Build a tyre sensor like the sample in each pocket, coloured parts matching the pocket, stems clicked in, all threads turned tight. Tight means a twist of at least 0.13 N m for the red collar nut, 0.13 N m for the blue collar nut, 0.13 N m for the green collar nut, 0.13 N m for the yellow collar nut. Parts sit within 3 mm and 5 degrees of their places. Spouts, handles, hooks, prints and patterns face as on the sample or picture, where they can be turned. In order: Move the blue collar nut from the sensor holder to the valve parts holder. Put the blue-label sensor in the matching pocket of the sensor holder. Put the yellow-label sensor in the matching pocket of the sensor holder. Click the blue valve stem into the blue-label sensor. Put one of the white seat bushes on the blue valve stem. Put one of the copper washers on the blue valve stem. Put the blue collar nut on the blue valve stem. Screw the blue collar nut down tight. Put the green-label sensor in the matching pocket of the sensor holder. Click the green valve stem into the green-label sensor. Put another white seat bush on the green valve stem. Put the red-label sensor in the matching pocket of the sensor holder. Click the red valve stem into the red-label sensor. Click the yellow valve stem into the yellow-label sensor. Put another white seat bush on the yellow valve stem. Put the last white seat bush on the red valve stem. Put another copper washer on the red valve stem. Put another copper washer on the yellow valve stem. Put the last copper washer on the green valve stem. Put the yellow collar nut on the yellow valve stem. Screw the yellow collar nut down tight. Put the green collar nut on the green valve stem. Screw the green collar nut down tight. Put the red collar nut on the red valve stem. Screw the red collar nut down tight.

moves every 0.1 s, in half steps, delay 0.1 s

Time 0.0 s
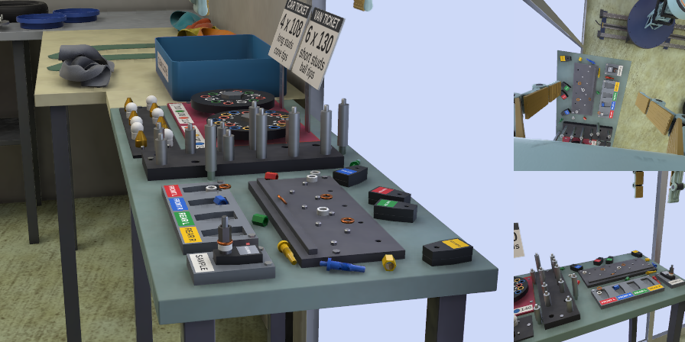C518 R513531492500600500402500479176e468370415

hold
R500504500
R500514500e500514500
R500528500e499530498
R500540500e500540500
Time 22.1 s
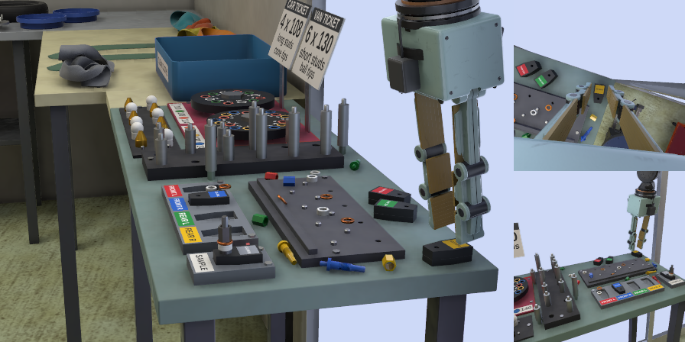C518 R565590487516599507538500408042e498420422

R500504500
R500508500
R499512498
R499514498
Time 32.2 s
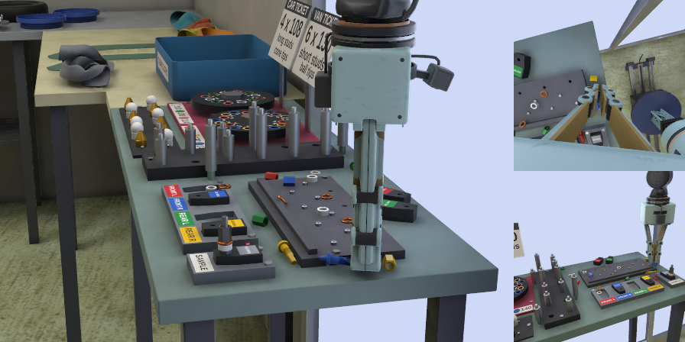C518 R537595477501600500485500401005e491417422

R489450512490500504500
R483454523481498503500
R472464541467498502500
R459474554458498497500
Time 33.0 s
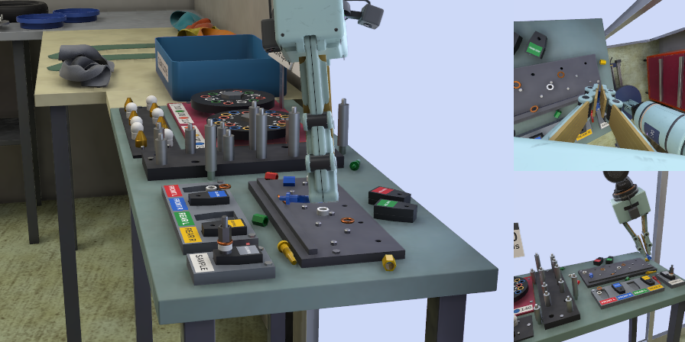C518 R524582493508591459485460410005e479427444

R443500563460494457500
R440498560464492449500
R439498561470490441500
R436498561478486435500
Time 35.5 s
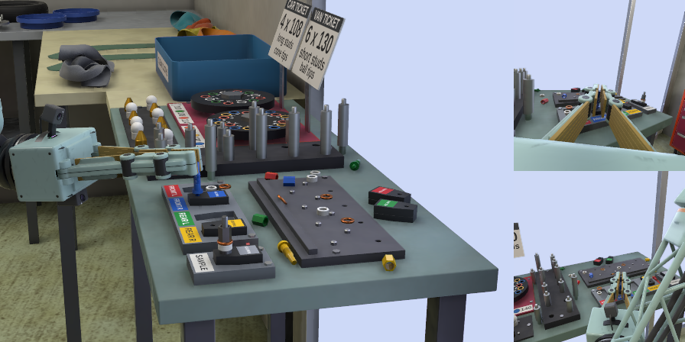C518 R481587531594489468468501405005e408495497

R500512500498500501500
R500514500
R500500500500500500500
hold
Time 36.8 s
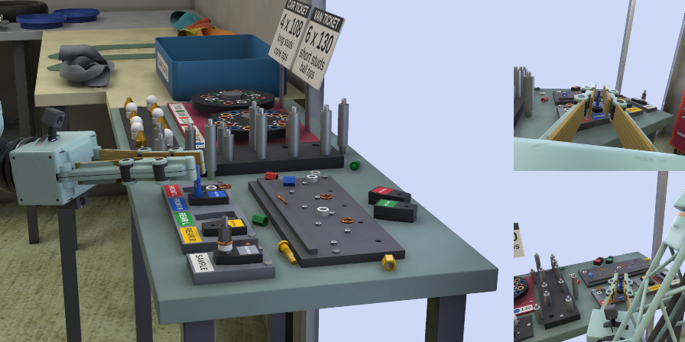C518 R481588531594489468468501405018e408496497

R500494500
R500486500
R501476502
R503468503501500504500
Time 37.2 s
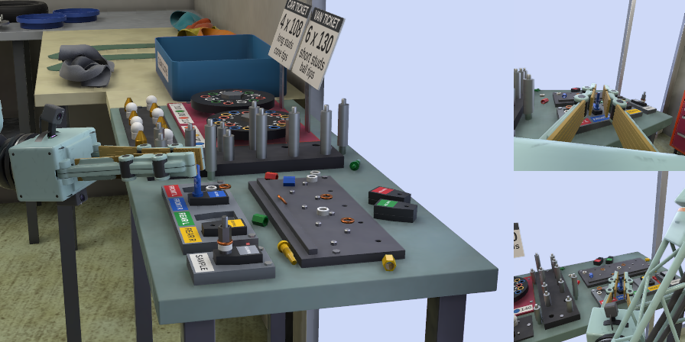C518 R481585531594489468468501405018e408493497

R512462511510500512500
R524460522518500521500
R540468537529502536500
R553480546539504548511
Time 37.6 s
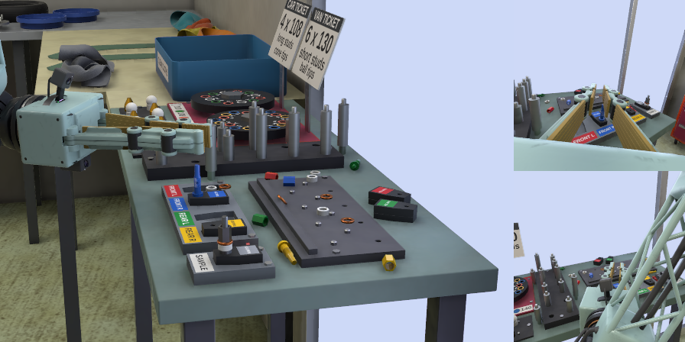C518 R486578536594508467467508406018e413477491

R564490556547506557500
R568504560551508562500
R572514562551512565500
R574524561549514566500
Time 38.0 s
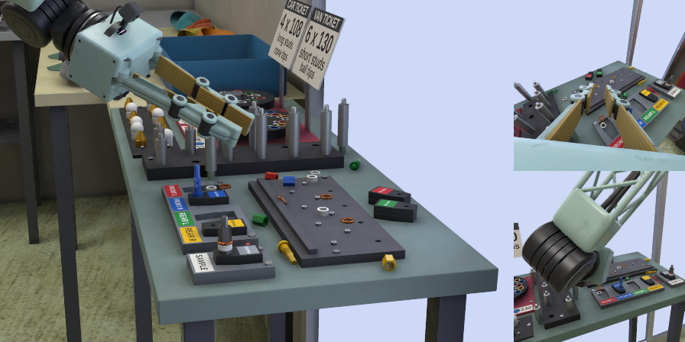C518 R499577547581551470454522414029e426461483

R574530561546516566500
R572534559545518564500
R571538555541520562500
R570536550537522561500
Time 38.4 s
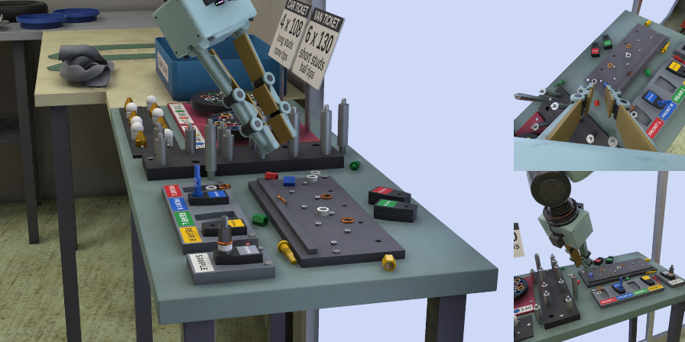C518 R514584559545588482432520430029e451452475

R566536549533520556500
R557536541526516549500
R540532531520512538500
R523526517512508524500
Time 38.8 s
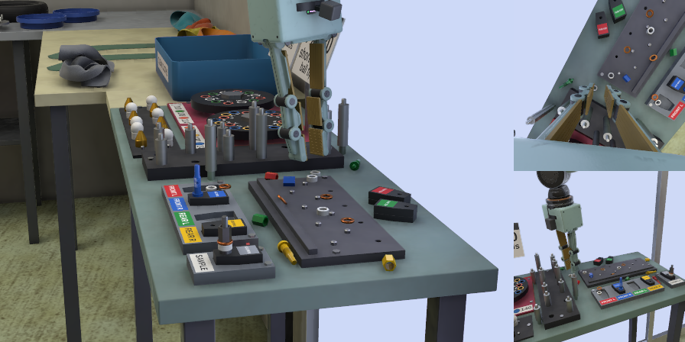C518 R528592570504600496417502445029e481462472

R510516505509504511500
R501510502
hold
R500502500500500500500
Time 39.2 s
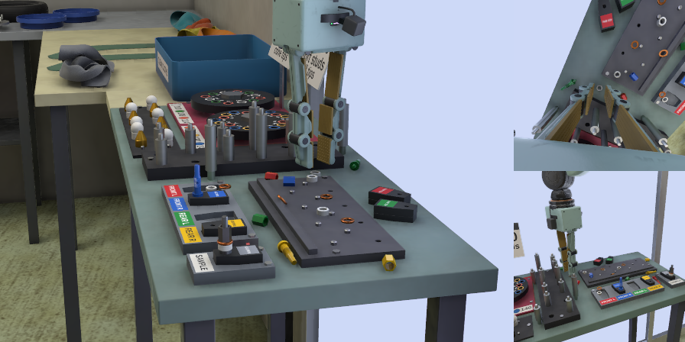C518 R529594571499600500415500447029e485463472

hold
R500502500
hold
hold
hold
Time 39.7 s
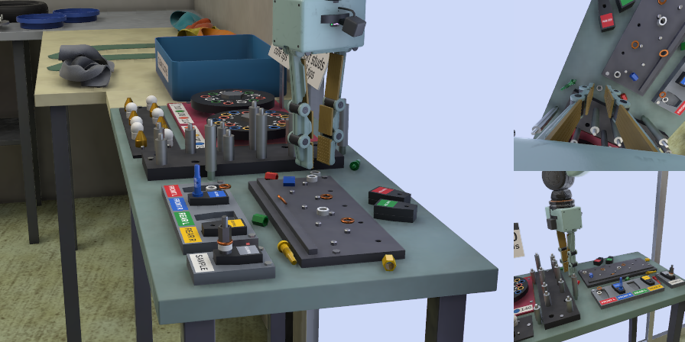C518 R529594571499600500415500447029e485464472

R499504498
R499508498
R500512500
R500514500
R500516500
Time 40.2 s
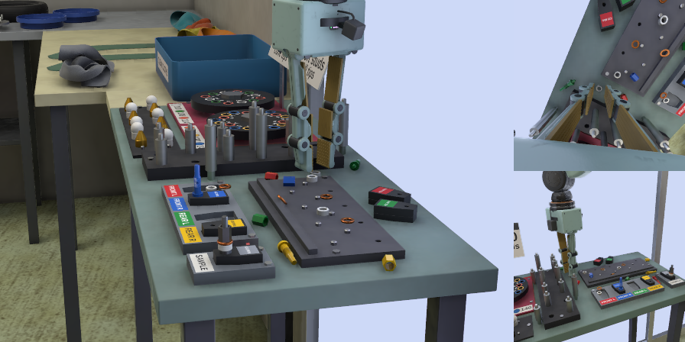C518 R529595571499600500415500447029e485464472

R500514500
R500512500
R500508500
hold
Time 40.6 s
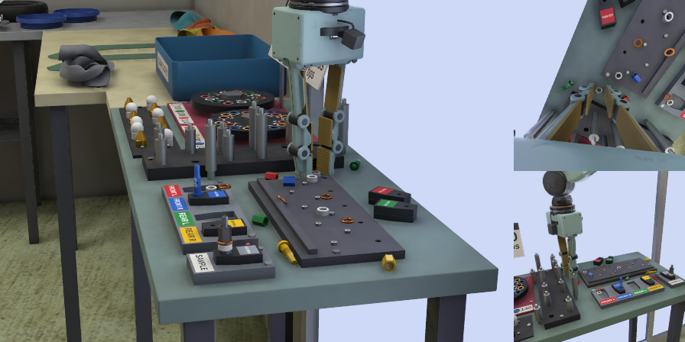C518 R529599571499600500415499447029e485466473

R500502500500500500483
hold
hold
hold
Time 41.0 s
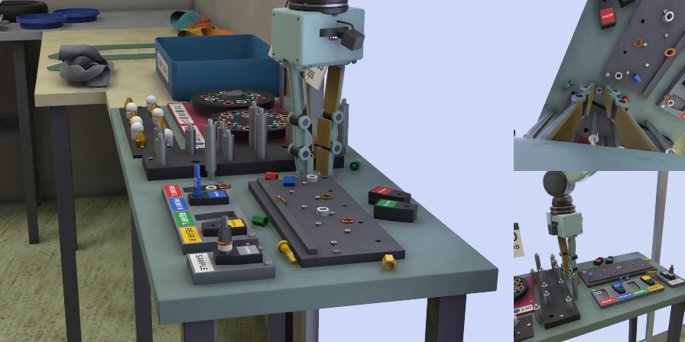C518 R529599570500600500415500447015e485465473

hold
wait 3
R497492497
R491482492
R479464481
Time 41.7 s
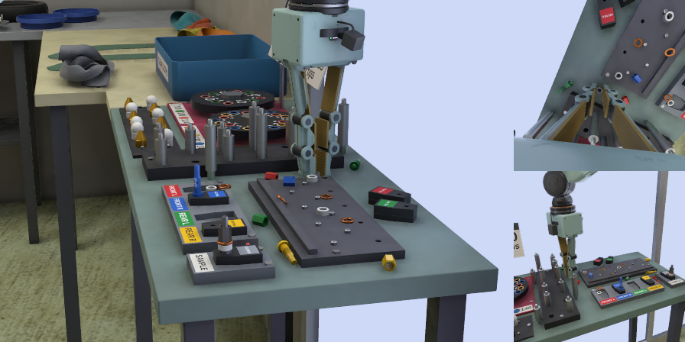C518 R529598570499600500415500447015e484463472

R466454466
R447442448
R432438434
R424440428
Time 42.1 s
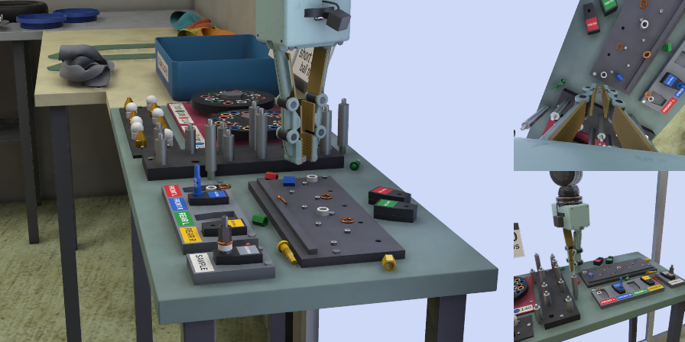C518 R519587561500600502415501447015e476445462

R423450426
R422466425
R422480425
R424494428
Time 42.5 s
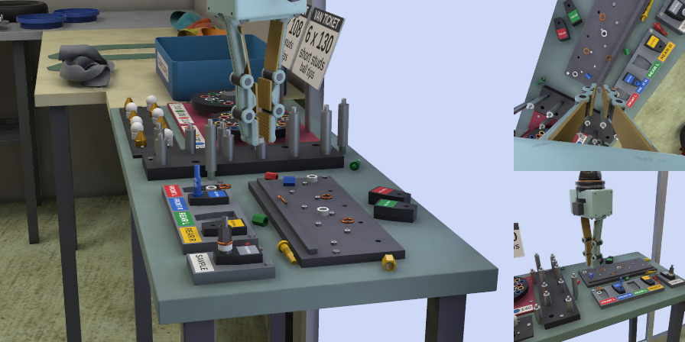C518 R504578547501600502415502447015e468430452

R428504432
R442510445
R456512459
R475512477
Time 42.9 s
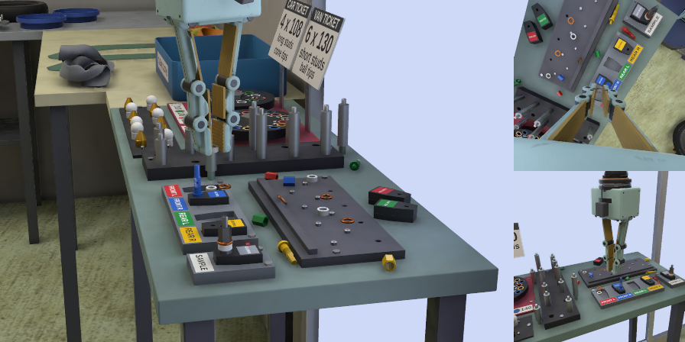C518 R488578531501600502416502447015e458419443

R489510491
R497506497
hold
hold
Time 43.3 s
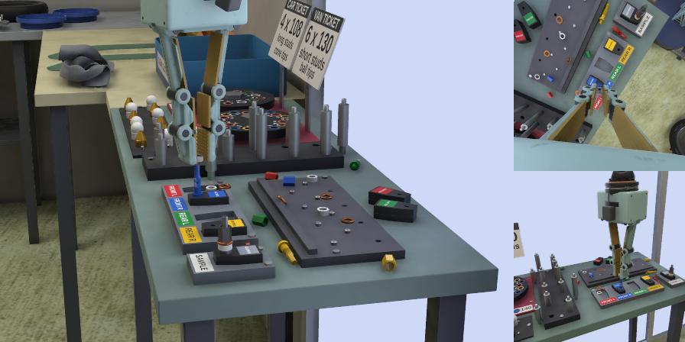C518 R486580529500600500415500447015e458419443

hold
R500500500
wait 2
R500502500
R500506500502500499500
R500510500
R500510500
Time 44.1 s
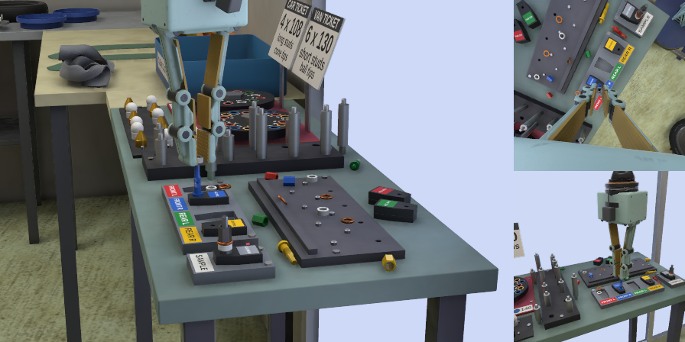C518 R486581529500600500415500447015e458420443

R501510502
R500510500
R500512500
R500510500
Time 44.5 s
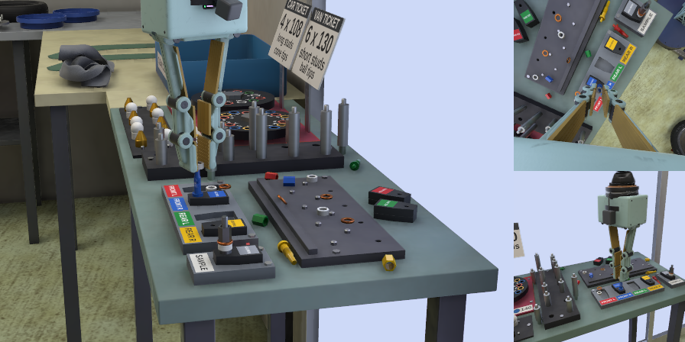C518 R486583529500600500415500447015e458420444

R500510500
R500510500
R498510501
R498510501
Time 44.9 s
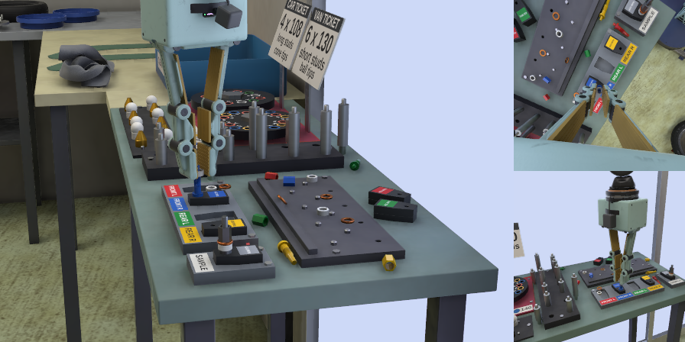C518 R486586529500600500415500447015e459422446

R500510500
R501510502
R500508500
R500510500
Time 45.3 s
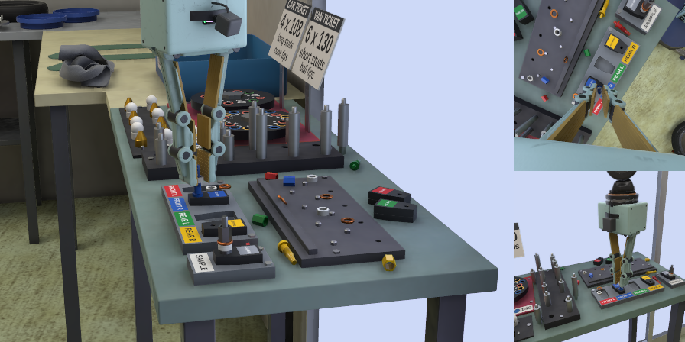C518 R486588529500600501415500447015e459423447

R500510500
R500512500
R500512500
R500510500
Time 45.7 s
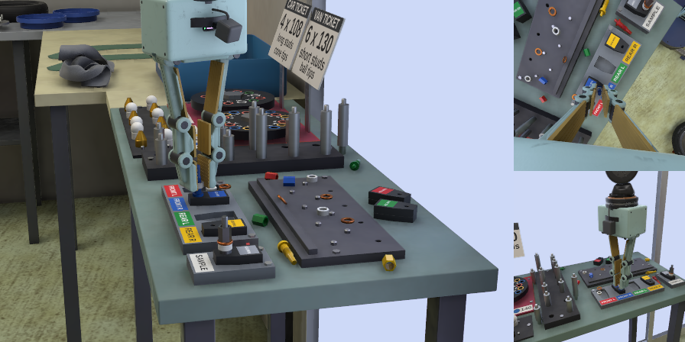C518 R486590529500600500415500447015e459424448

R500506500
R500504500
R500502500500500500512
hold
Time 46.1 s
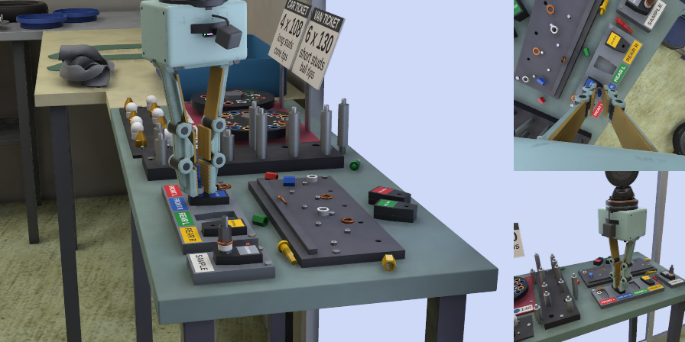C518 R486592529500600501415500447015e460424449

hold
hold
hold
hold
R500492500
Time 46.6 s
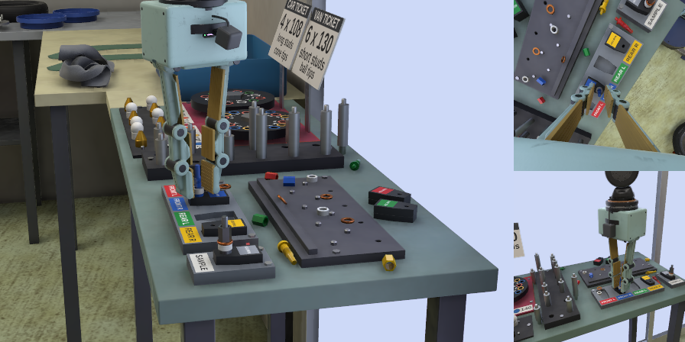C518 R486592529500600500415500447027e460424449

R500482500
R502468499
R500460500
R501456502497500500500
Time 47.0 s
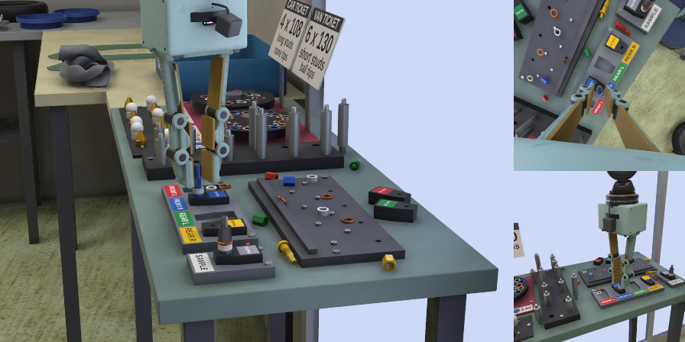C518 R486585529500600501415500447027e459421445

R504460507493502498504
R511472522483506493500
R517486535475512490500
R522502544468514485500
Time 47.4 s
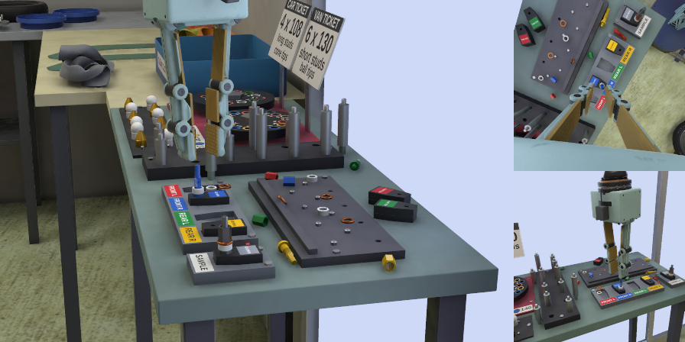C518 R487579532503600493414499449031e458422446

R526512546466514482500
R525522544467514481500
R523530538471512482500
R516536531480508486500
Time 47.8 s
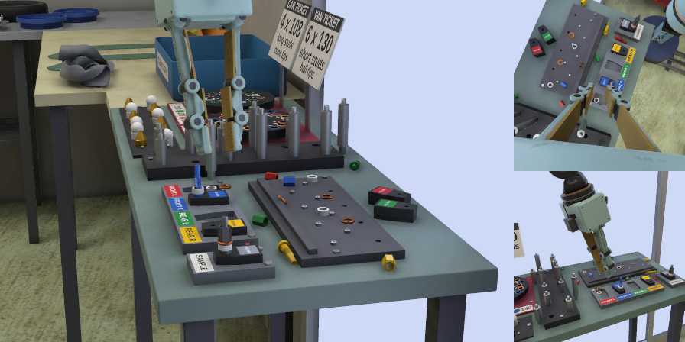C518 R493581542512594469409498460031e457441465

R510538518488504489500
R504530505
R501522502
R500514500
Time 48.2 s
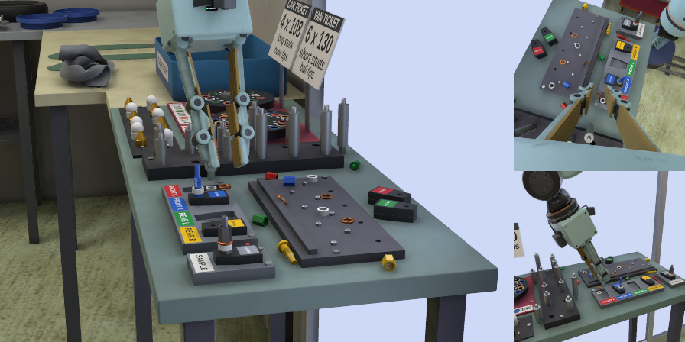C518 R495588545516591461407500462031e457456477

R498506501
R498500501500500500500
hold
hold
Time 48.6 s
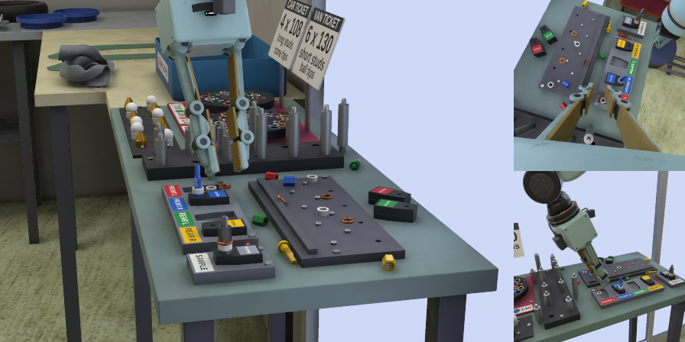C518 R494589545516591461407500462031e457457477

hold
R500504500
R502508499
R502514499
R502518499
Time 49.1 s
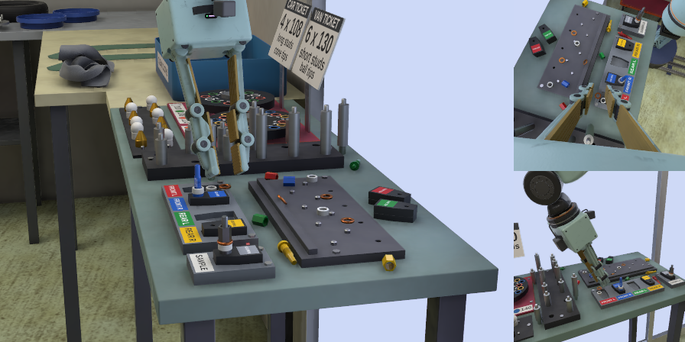C518 R495590545516591461407500462031e457457477

R500520500
R500518500
R500514500
R500510500
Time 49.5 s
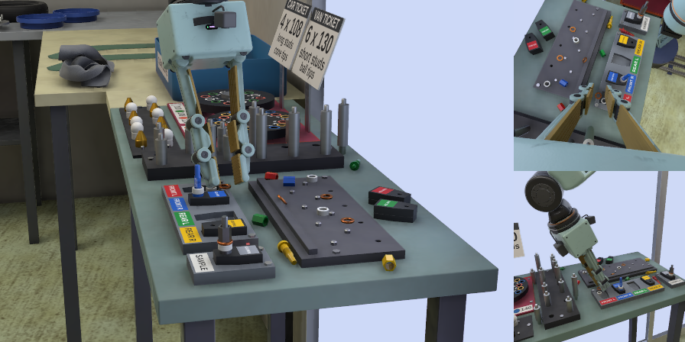C518 R495594545516591461407500462031e458459478

hold
hold
R500500500500500500484
hold
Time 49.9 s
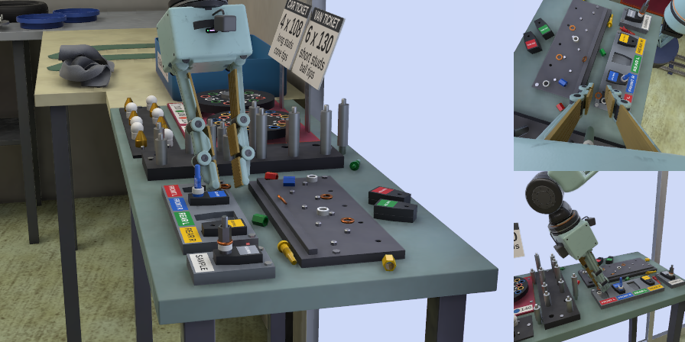C518 R495595545516591461407500462030e458459478

hold
hold
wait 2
R499492498
R499480496
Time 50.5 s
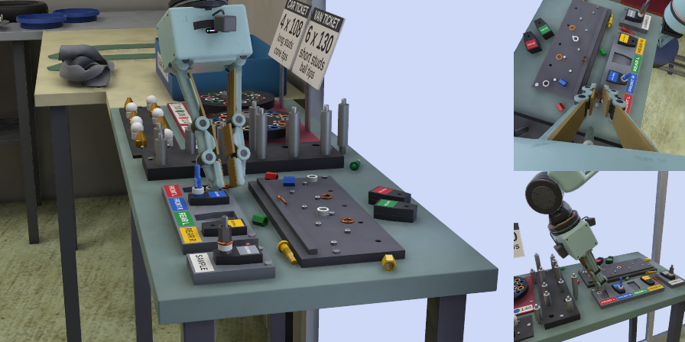C518 R495595545516591461407500462017e458459478

R494466490
R490456482
R486446475
R485444468
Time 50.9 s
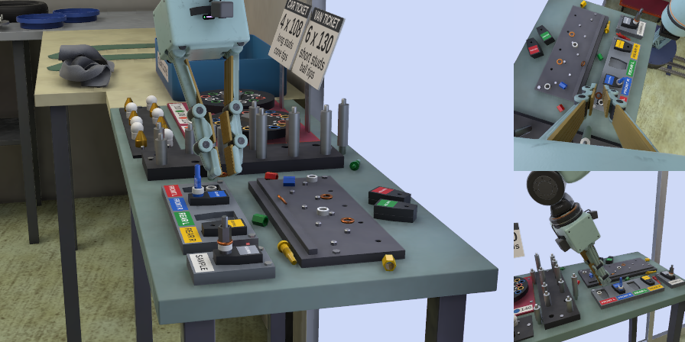C518 R493587542516591461407500462017e456451473

R483452465
R481464463
R481482463
R483496465
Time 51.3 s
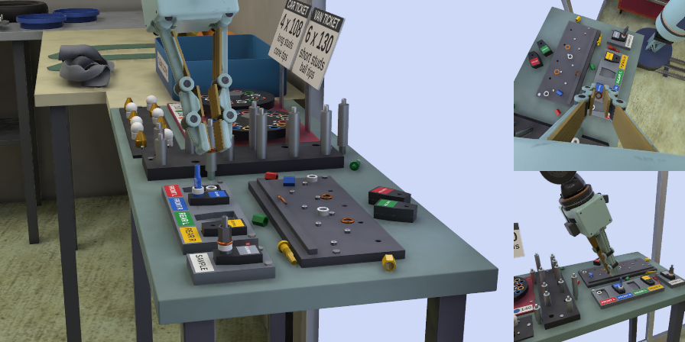C518 R489578534517591462407501462017e453441466

R486506472
R490510479498500501500
R494512487
R498508494
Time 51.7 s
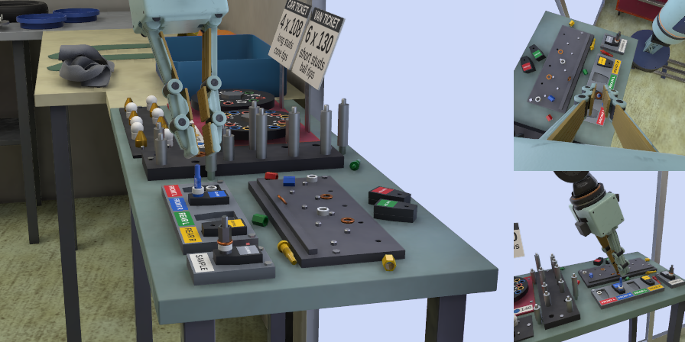C518 R486579528516591462408501462017e452438464

R499504498
hold
hold
hold
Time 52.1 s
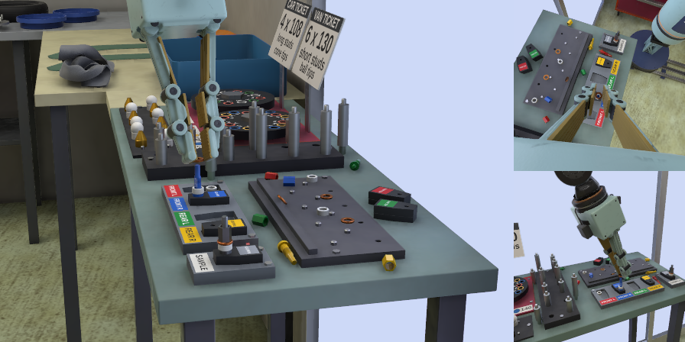C518 R486580528516591461408500462017e452438464

hold
R500502500
R500508503
R500512503
R500512500
R499510498
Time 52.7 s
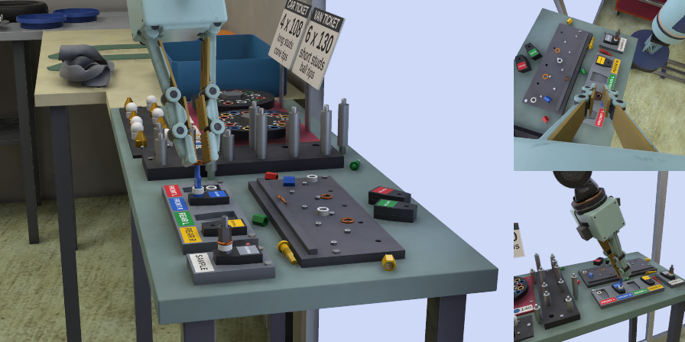C518 R486582528516591461407500462017e452439465

R500510500
R500510500
R500510500
R500510500
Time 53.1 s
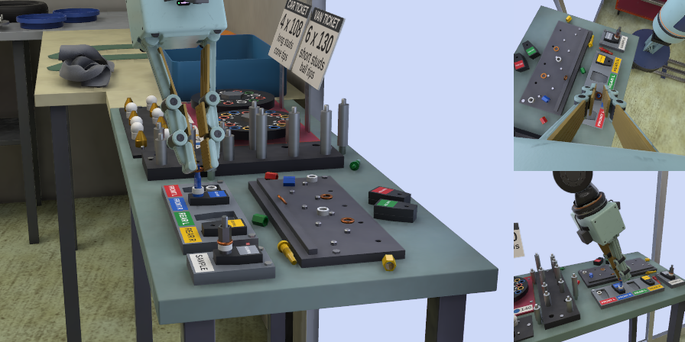C518 R486584528516591461407500462017e452440466

R500510500
R500510500
R500512500
R500512500
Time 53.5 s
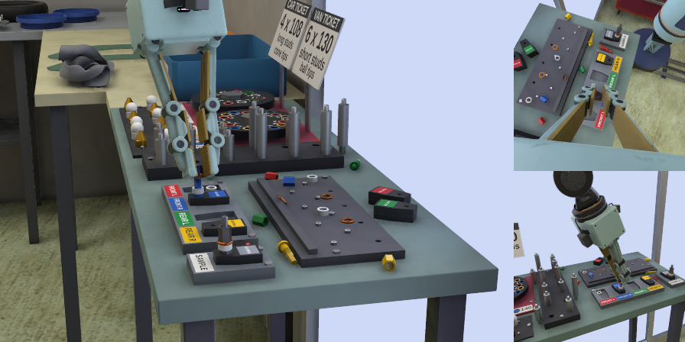C518 R486586528516591461407500462017e452442467

R500510500
R500510500
R500512500
R500510500
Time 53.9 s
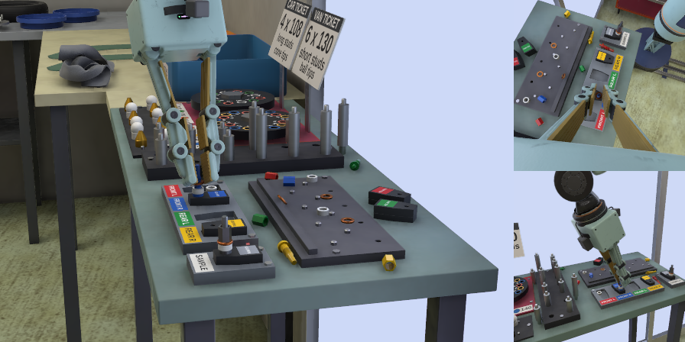C518 R486588528516591461407500462017e452442468

hold
R500500500500500500512
hold
hold
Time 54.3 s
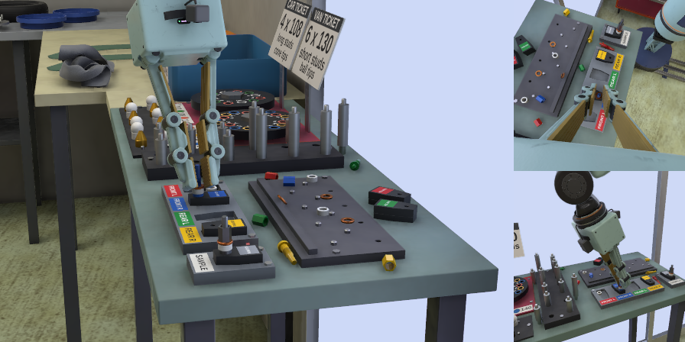C518 R486589528516591461407500462017e453443468

hold
hold
hold
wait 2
R500492500
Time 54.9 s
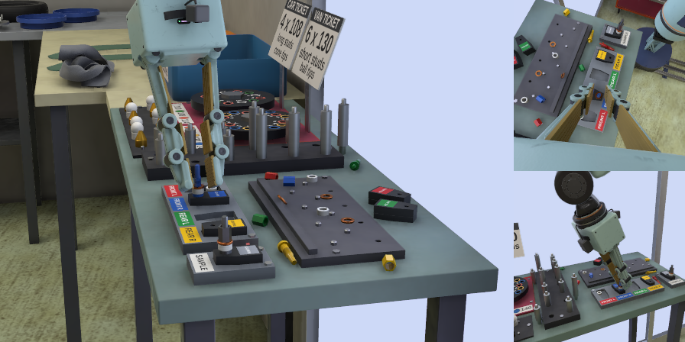C518 R486589528516591461407500462029e453443468

R500482500
R500470500
R501464502
R503460503500496500500
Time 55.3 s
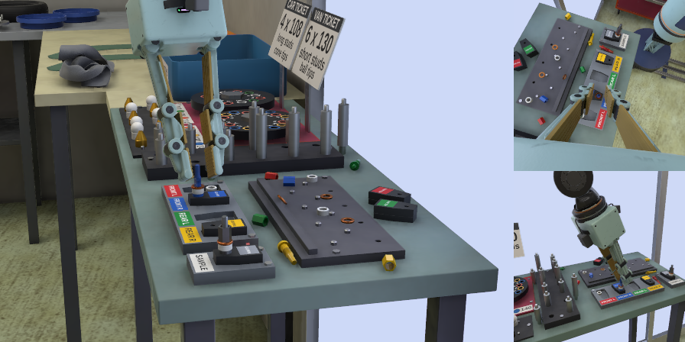C518 R486585528516591461408500462029e452441467

R508464506500490497500
R523476517500474494500
R540490531499456490494
R559504544496434483500
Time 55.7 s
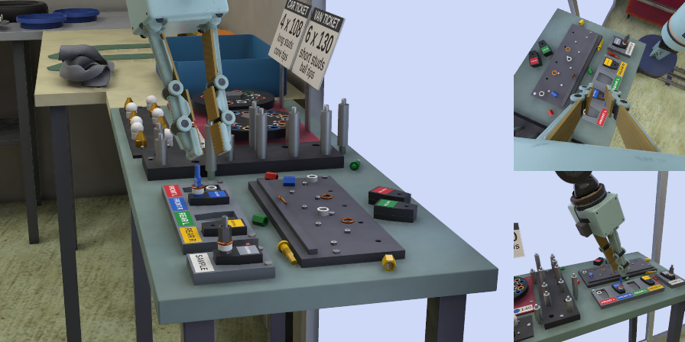C518 R491578532526590466417503445029e450437464

R574516555493416477500
R579526561488412471500
R578530559484416469500
R564536553485430471500
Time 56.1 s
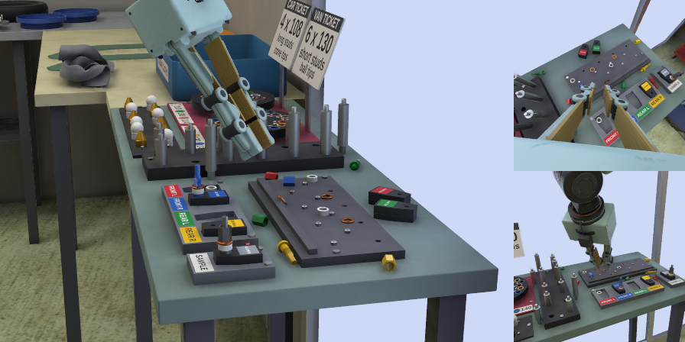C518 R508583544557580483465505406023e446441468

R551532538488446474500
R529526525491464481500
R515518514498480489500
R505508506500492494500
